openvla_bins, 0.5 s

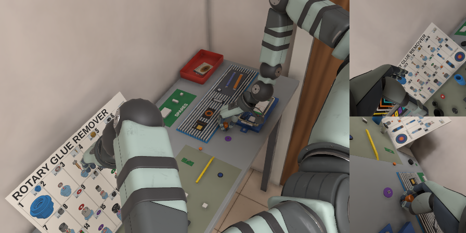R 192 39 1149, 3 69 72, -99 -9 13, 0, tips 12 37 103, 21 49 106, 4 43 103, -8 36 47. L -135 117 679, 11 70 71, 83 32 -45, 81, tips 13 10 103, 18 -89 104, 3 -89 105, -11 -90 102. Base. Camera 879, -11 -69 -71

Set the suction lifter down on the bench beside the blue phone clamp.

127 126 126 128 128 128 1 127 121 130 129 133 129 128 132 128 128 128 128 128 128 128 128 128 128 255 128 128 128 128 128 128 128 128 128 128 128 128 128 128 128
